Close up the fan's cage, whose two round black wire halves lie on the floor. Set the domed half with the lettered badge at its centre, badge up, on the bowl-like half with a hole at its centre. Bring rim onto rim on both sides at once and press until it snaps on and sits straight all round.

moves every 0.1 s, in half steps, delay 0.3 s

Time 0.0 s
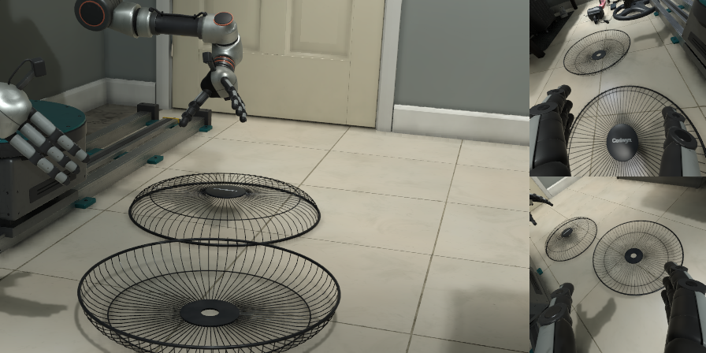C517 R421588578559565548550517415126t500425645i523574647m500574647r477574647e313513575 L472610743489558419410528532126t500576645i523426647m500426647r477426647e396554796

hold
R506500516501502503500 L502498505501496503500
R514500539501504507500 L506496516505488509500
R524500561500506511500 L510492526508480517500
R531500579501508513500 L512490532509474519500
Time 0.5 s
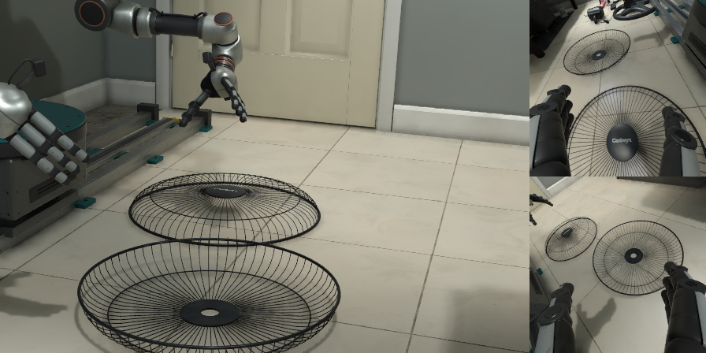C517 R421588578559565548550517415126t500425645i523574647m500574647r477574647e313513575 L472610743489558419410528532126t500576645i523426647m500426647r477426647e396554796

R535500589503510514500 L513490534511472520500
R535502594503512514500 L515488535510472522500
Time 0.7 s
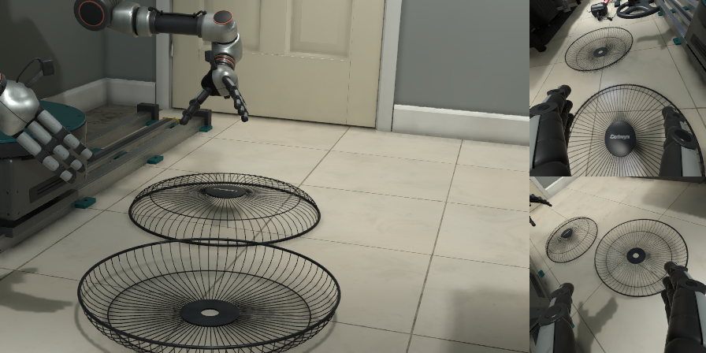C517 R423588584557567547548519414126t500425645i523574647m500574647r477574647e313512574 L473610746491559420407523527126t500576645i523426647m500426647r477426647e395554796

R535502594502512516500e521564542 L514490537510472522500
R536502592502510516500e528572551 L514490537510472522500
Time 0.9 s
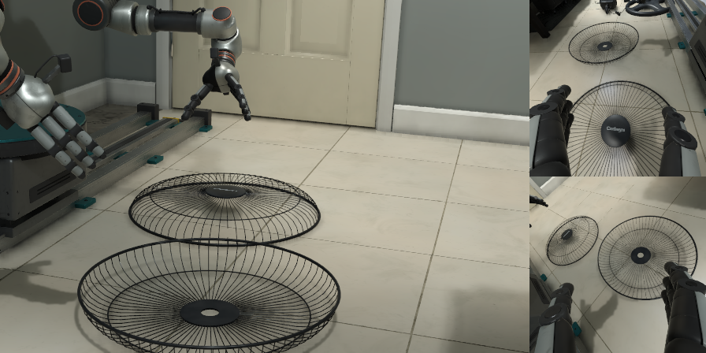C517 R426589593555570546544522413126t500425645i523574647m500574647r477574647e315513574 L475609749495562421403515518126t500576645i523426647m500426647r477426647e394554797

R537504590503510514500 L514490537512472523500
R537504590503512514500 L515488535512472523500
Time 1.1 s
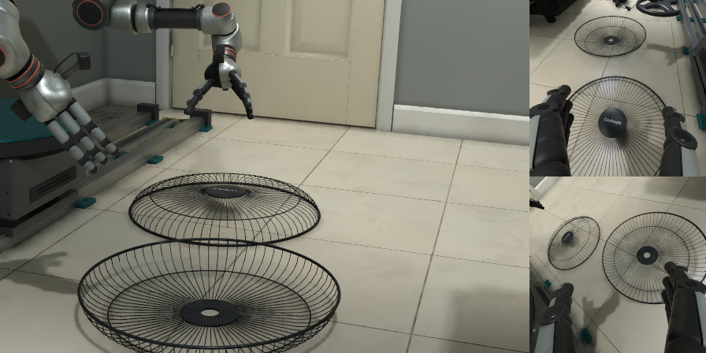C517 R431589606552574543537526411126t500425645i523574647m500574647r477574647e319522579 L477607755499565424400504505126t500576645i523426647m500426647r477426647e393553798

R534504591502512516500 L515488535510472522500
R534504591502510516500 L515490535510470522500
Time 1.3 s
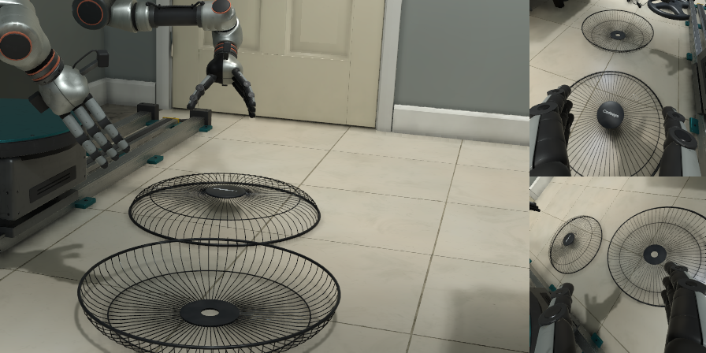C517 R435589616549576542532529410126t500425645i523574647m500574647r477574647e323530585 L479606759501569427400495494126t500576645i523426647m500426647r477426647e393553798

R536504592502510516500 L515488535513470521500
R536506592502510516500 L515488535513472521500
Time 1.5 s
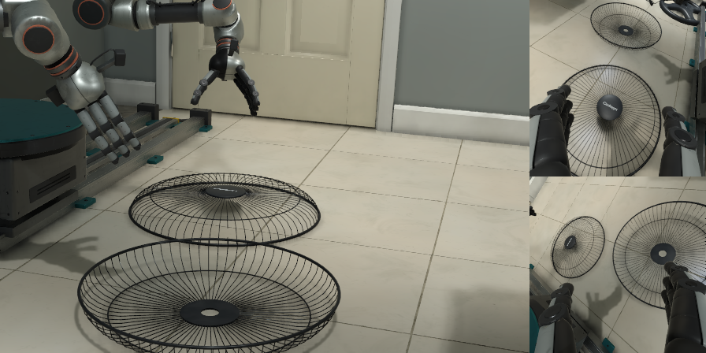C517 R438590624547578541528531409126t500425645i523574647m500574647r477574647e325533588 L480605762502571429402489486126t500576645i523426647m500426647r477426647e394553799

R536506592502510516500 L516490538510472522500
R534506591502510516500 L517490536510472522500
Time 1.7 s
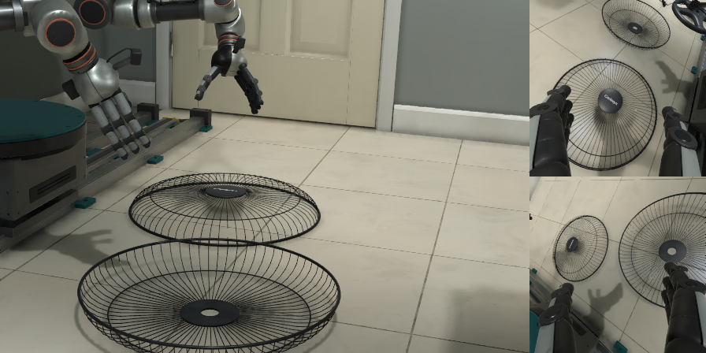C517 R442590634544581540522533408126t500425645i523574647m500574647r477574647e331540595 L482604766504574433405482474126t500576645i523426647m500426647r477426647e394553799

R534506591502510516500 L515488535512472523500
R536508592502510516500 L515488535512472523500e522498494
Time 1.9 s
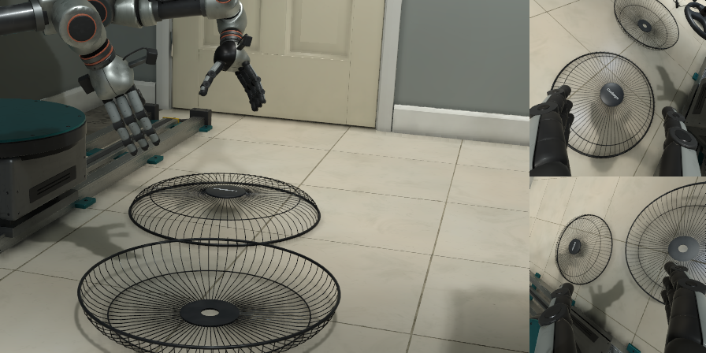C517 R446591644540583539516535408126t500425645i523574647m500574647r477574647e337546603 L483603770505577437411475463126t500576645i523426647m500426647r477426647e395553799

R536508592503510514500 L517490536510472522500
R534506591503510514500e562512568 L517490536510472522500
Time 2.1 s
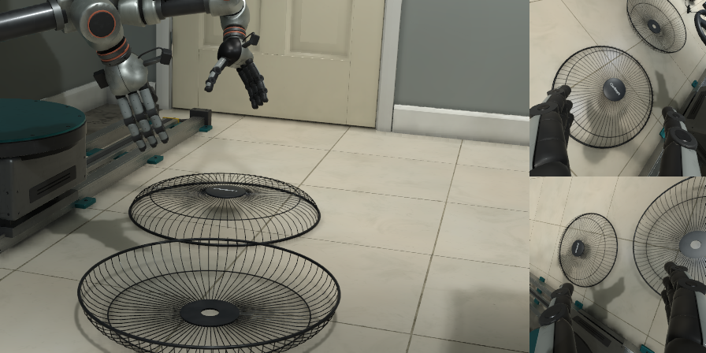C517 R450592654536585538510537408126t500425645i523574647m500574647r477574647e344550611 L485602774505580440418470452126t500576645i523426647m500426647r477426647e397552799

R534506591502510516500e564506567 L517488536513472521500
R537508590502510516500e564502574 L515488535513472521500
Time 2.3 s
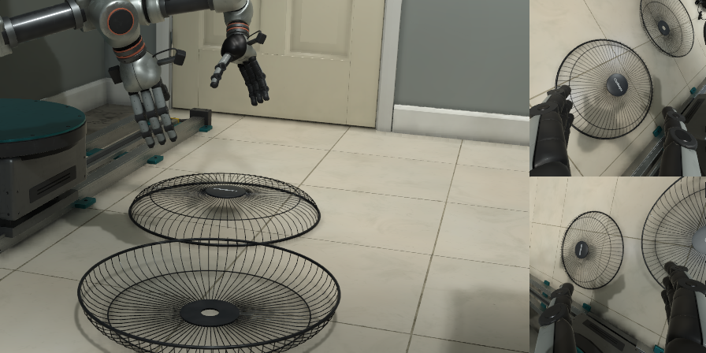C517 R454593664533587537505538408126t500425645i523574647m500574647r477574647e352553619 L487600778504583444426465442126t500576645i523426647m500426647r477426647e399552799

R537508590502510516500e560498577 L515490535512472523500
R534508591502510516500e559492574 L517490536512472523500
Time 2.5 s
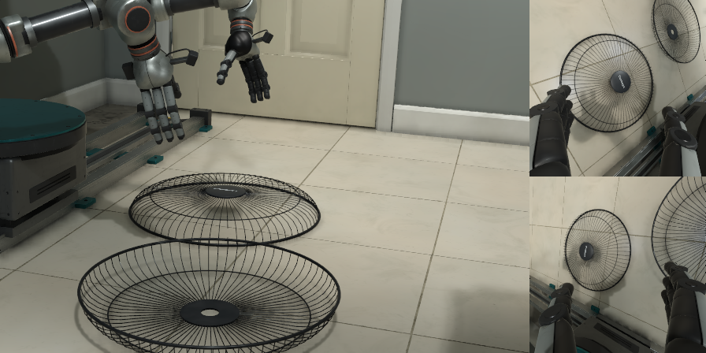C517 R458593674529588537499539408126t500425645i523574647m500574647r477574647e358555627 L489599782503585448436462433126t500576645i523426647m500426647r477426647e402552799

R530508581503510514500 L517490531509476519500
R527506564502508510500 L512492527508480517500
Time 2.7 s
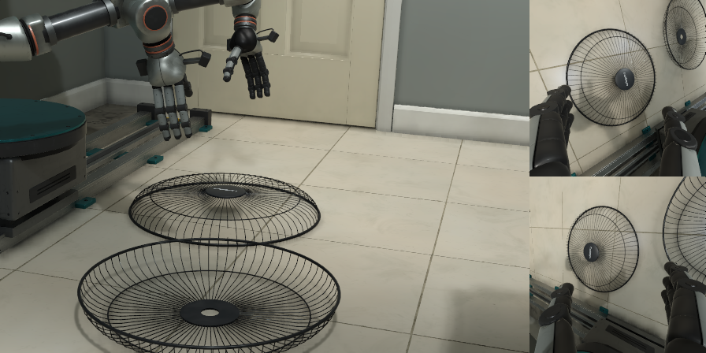C517 R463595687524590537491540409126t500425645i523574647m500574647r477574647e369555639 L491598787501589454451460423126t500576645i523426647m500426647r477426647e407551799

R517504542500504504500 L506494516507488509500
R505502518499502502500 L502498505503496503500
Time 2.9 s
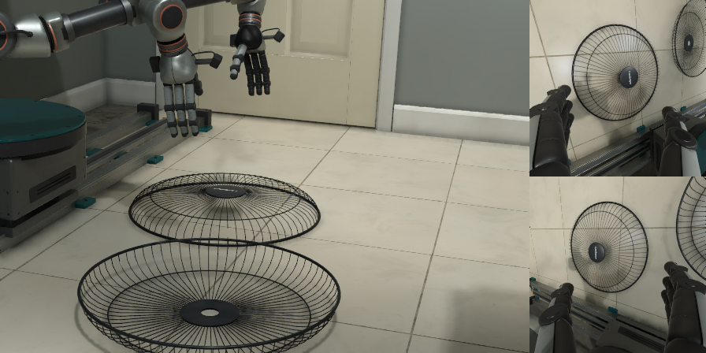C517 R466596696520591537485540409126t500425645i523574647m500574647r477574647e375553647 L493597791498590457462459417126t500576645i523426647m500426647r477426647e410550799

hold
hold
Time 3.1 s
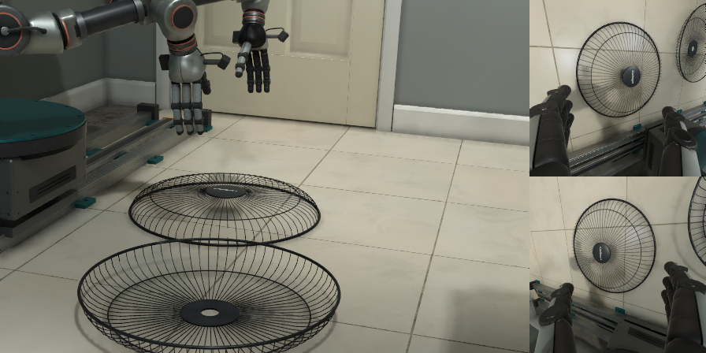C517 R468596701518591537483540410126t500425645i523574647m500574647r477574647e377552650 L494596793497591458468460414126t500576645i523426647m500426647r477426647e412549799

hold
R500506500e500506496 L500506500e500506500
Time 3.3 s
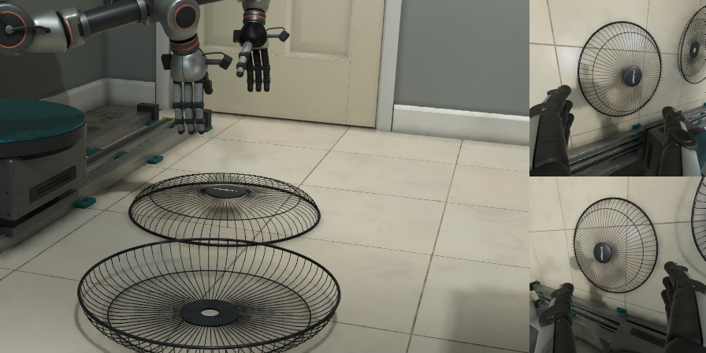C517 R468596702518591536482539410126t500425645i523574647m500574647r477574647e379552652 L494596793496591459468460414126t500576645i523426647m500426647r477426647e412549799

R500518500e502518496 L500518500e500518500
R501528498e501530498 L500528500e500530500
R500538500e500538500 L500538500e500538500
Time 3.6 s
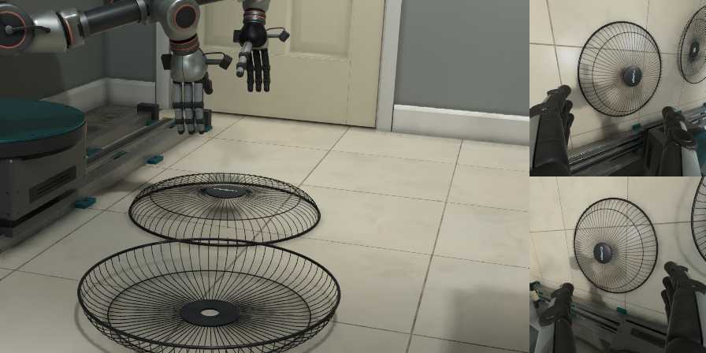C517 R468596702518591536482539410126t500425645i523574647m500574647r477574647e378552652 L494596793496591459468460414126t500576645i523426647m500426647r477426647e412549799

R500546500e499542502 L500548500e500542500
R500552500e497542501 L500552500e499542497
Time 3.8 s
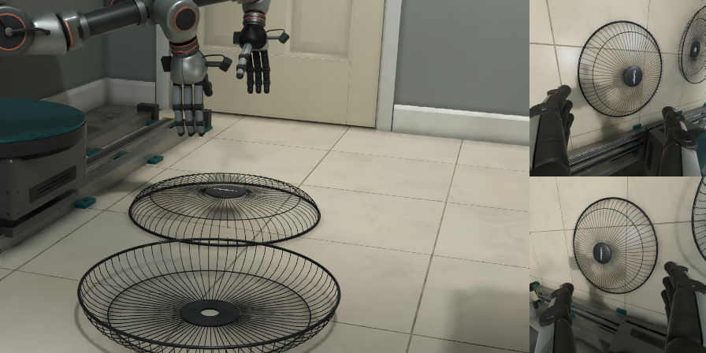C517 R468598702518591536482539410126t500425645i523574647m500574647r477574647e379554651 L494598793496591459468460414126t500576645i523426647m500426647r477426647e412550799

R500546500e500540500 L500546500e501540498
R500542500e500540500 L501540498e500540500
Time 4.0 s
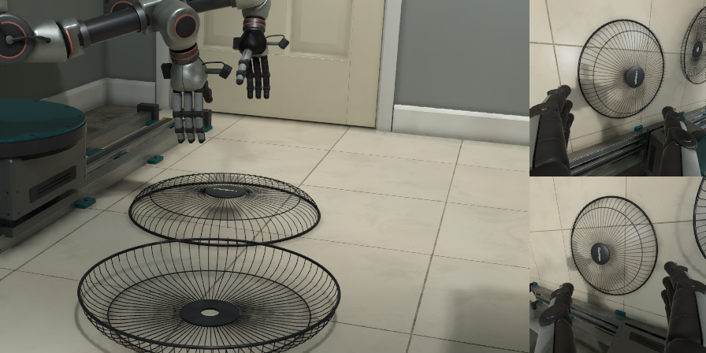C517 R468604702518591536482539410126t500425645i523574647m500574647r477574647e378560651 L494604793496591459468460414126t500576645i523426647m500426647r477426647e412557799

R500540500e500540500 L500540500e500540500
R500540500e500540500 L500540500e500540500
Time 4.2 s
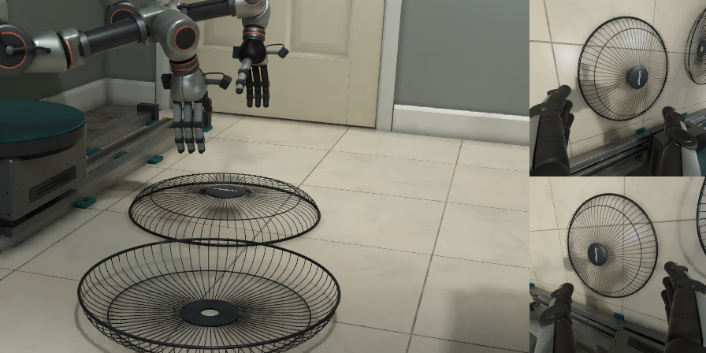C517 R468608702518591537482540410126t500425645i523574647m500574647r477574647e378563651 L494608793496591459468460414126t500576645i523426647m500426647r477426647e412559799

R500538500e500540500 L500538500e500540500
R500540500e500540500 L500538500e500540500
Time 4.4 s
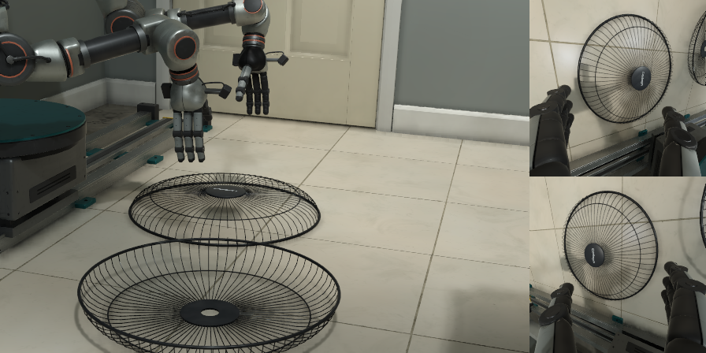C517 R468613702518591537482540410126t500425645i523574647m500574647r477574647e378567651 L494613793496591459468460414126t500576645i523426647m500426647r477426647e412564799

R500542500e500540500 L500540500e500540500
R500538500e500540500 L500538500e500540500
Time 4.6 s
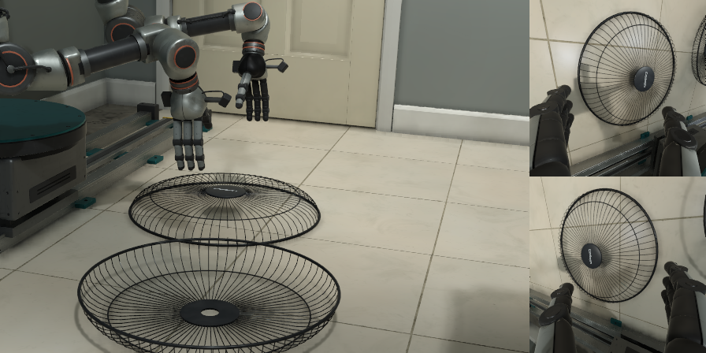C517 R468618702518591537482540410126t500425645i523574647m500574647r477574647e378574651 L494618793496591459468460414126t500576645i523426647m500426647r477426647e412570799

R498536499e500540500 L500538500e500540500
R500538500e500540500 L500538500e500540500
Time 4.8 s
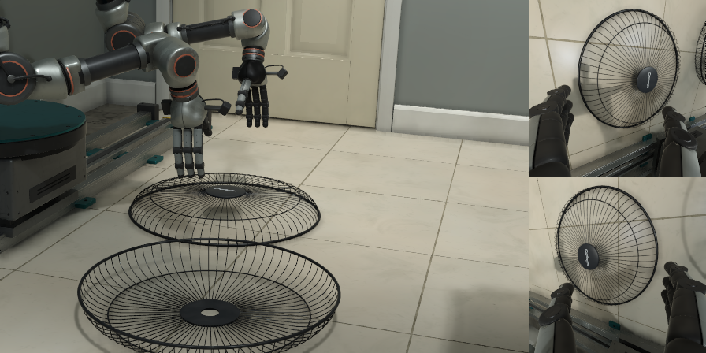C517 R468622702518591537482540410126t500425645i523574647m500574647r477574647e378576651 L494622793496591459468460414126t500576645i523426647m500426647r477426647e412573799

R500542500e500540500 L500542500e500540500
R500540500e500540500 L500542500e500540500
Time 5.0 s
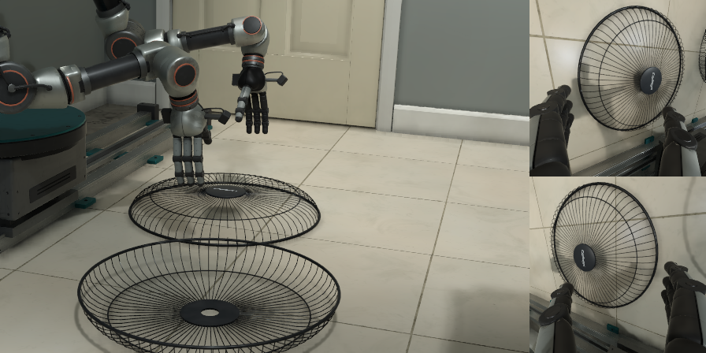C517 R468626702518591537482540410126t500425645i523574647m500574647r477574647e378580651 L494626793496591459468460414126t500576645i523426647m500426647r477426647e412577799

R500540500e500540500 L500540500e500540500
R500540500e500540500 L500538500e500540500
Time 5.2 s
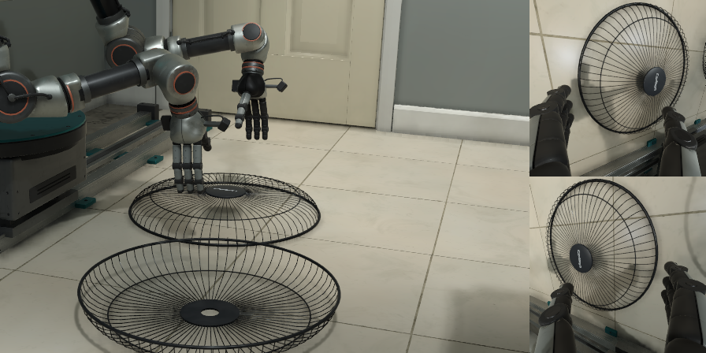C517 R468632702518591536482540410126t500425645i523574647m500574647r477574647e378587651 L494631793496591459468460414126t500576645i523426647m500426647r477426647e412584799

R500536500e500540500 L500536500e500540500
R500528500e501540498 L500528500e499540502
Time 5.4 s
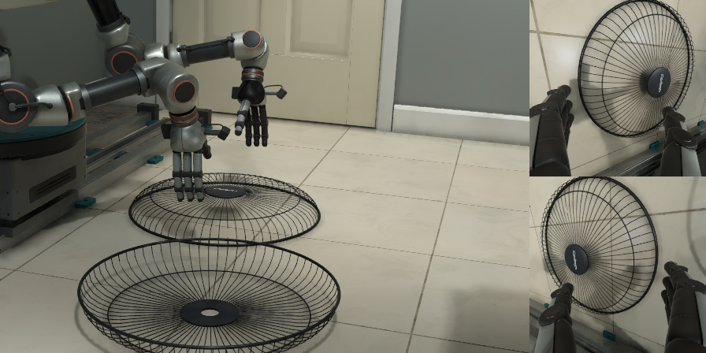C517 R468636702518591537482540410126t500425645i523574647m500574647r477574647e378591651 L494636793496591459468460414126t500576645i523426647m500426647r477426647e412588799

R500518500e501528498 L500518500e499528502
Re500510500
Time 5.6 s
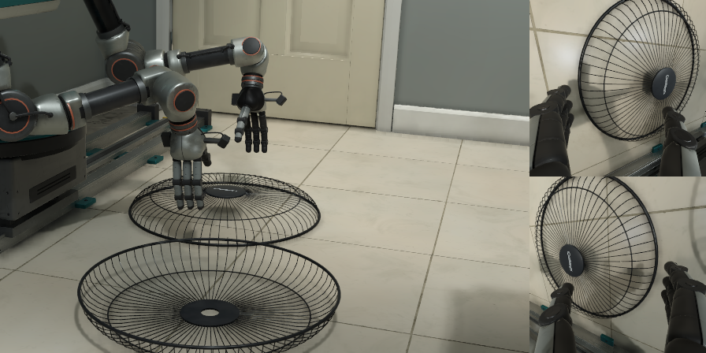C517 R468640702518591537482540410126t500425645i523574647m500574647r477574647e378594651 L494639793496591459468460414126t500576645i523426647m500426647r477426647e412590799

hold
hold
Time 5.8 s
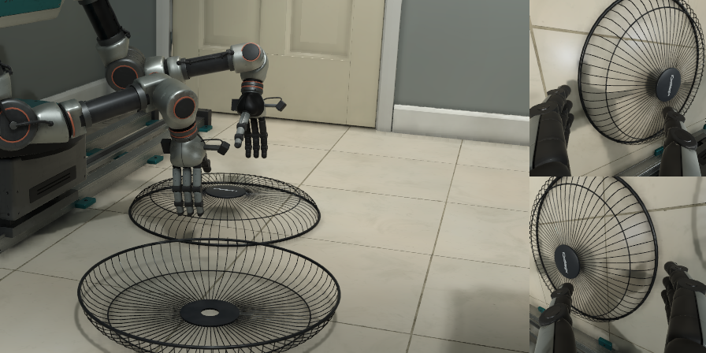C517 R468643702518591536482539410126t500425645i523574647m500574647r477574647e378598651 L494643793496591459468460414126t500576645i523426647m500426647r477426647e412595799

hold
hold
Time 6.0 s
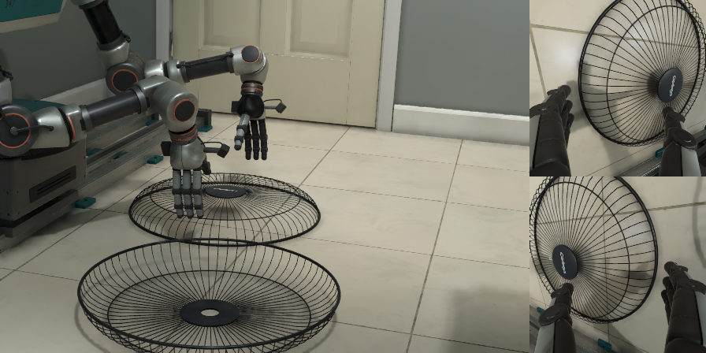C517 R468644702518591537482540410126t500425645i523574647m500574647r477574647e379600651 L494643793496591459468460414126t500576645i523426647m500426647r477426647e412596799

hold
Re507498479
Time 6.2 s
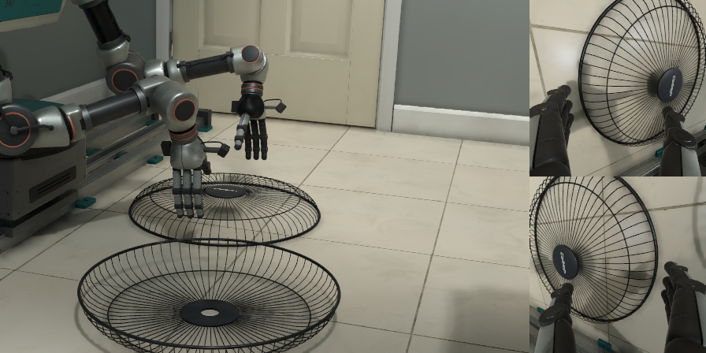C517 R468644702518591537482540410126t500425645i523574647m500574647r477574647e379599651 L494644793496591459468460414126t500576645i523426647m500426647r477426647e412596799

Re515496461
R500508500e514496463 L501508498
R495530502e502500481 L497530497
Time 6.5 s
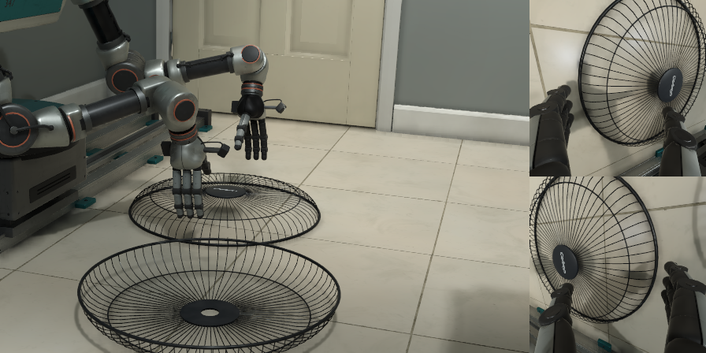C517 R468644702518591537482540410126t500425645i523574647m500574647r477574647e379599651 L494644793496591459468460414126t500576645i523426647m500426647r477426647e412596799

R493550506e492502499 L494548493
R496556509e493502510 L493554491
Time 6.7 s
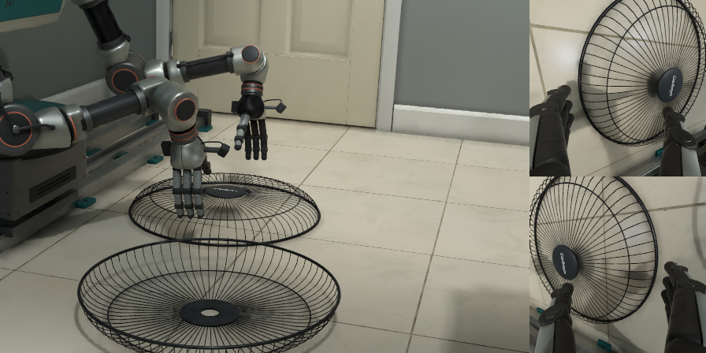C517 R468644702518591536482539410126t500425645i523574647m500574647r477574647e380599647 L494644793496591459468460414126t500576645i523426647m500426647r477426647e412596799

R502550512e499500513 L496550489
R503538512 L497540488
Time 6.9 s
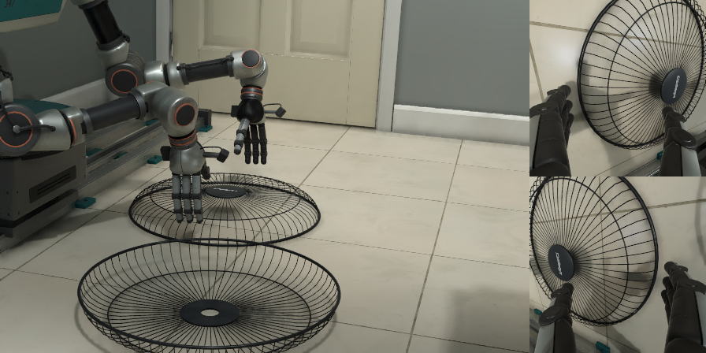C517 R468650702518591536482539410126t500425645i523574647m500574647r477574647e380599645 L493649792496591459468460414126t500576645i523426647m500426647r477426647e412597799

R505524518 L495526481
R509512530 L492512468
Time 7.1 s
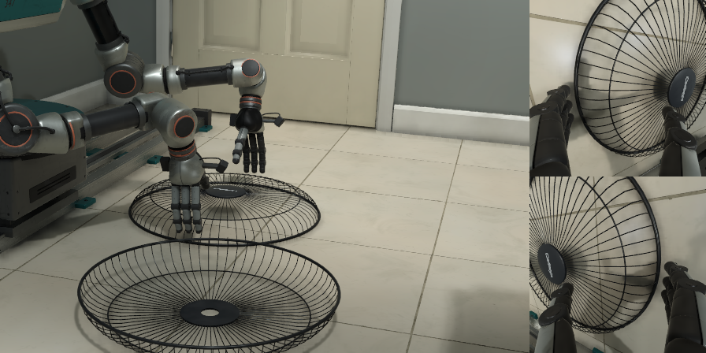C517 R468654703518591537482539410126t500425645i523574647m500574647r477574647e380599646 L493654791496591459468459414126t500576645i523426647m500426647r477426647e412597798

R512504538500502500500 L489504460
R510502537 L489502465
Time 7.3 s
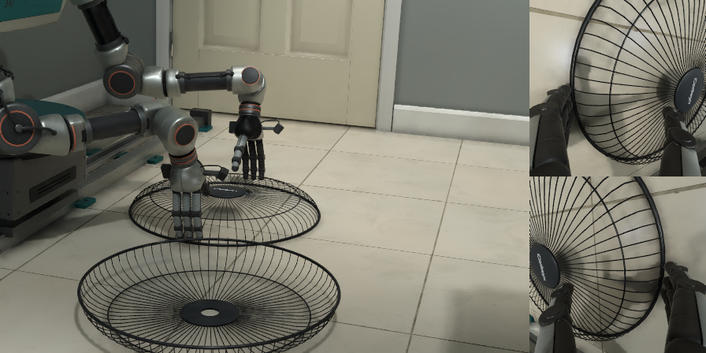C517 R468658706518591537482540410126t500425645i523574647m500574647r477574647e381599648 L492658789496591459468460414126t500576645i523426647m500426647r477426647e411598796

R508500536i500495502m500495502r500494502 L489502465i500506502m500506502r500506502
R505500533i500490505m500490505r500489505e513494506 L490502467i500511505m500511505r500511505
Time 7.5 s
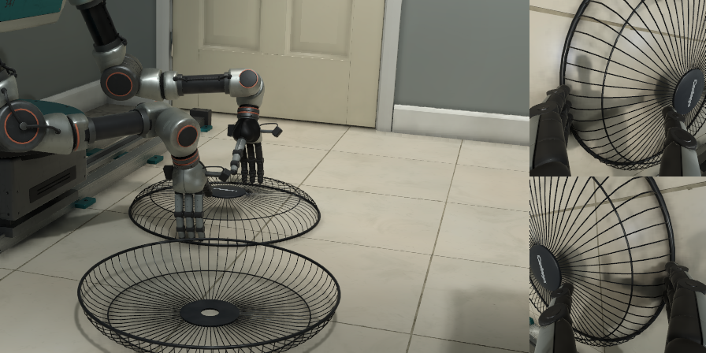C517 R469659708518592536482539410126t500425645i523576646m500576646r477577645e382598650 L491658786497591459468460414126t500576645i523423645m500423645r477423645e410598795

R505498528i500485507m500485507r500484507e512494497 L493502471i500516507m500516507r500516507
R504498526i500480509m500480509r500480509 Li500520509m500521509r500521509
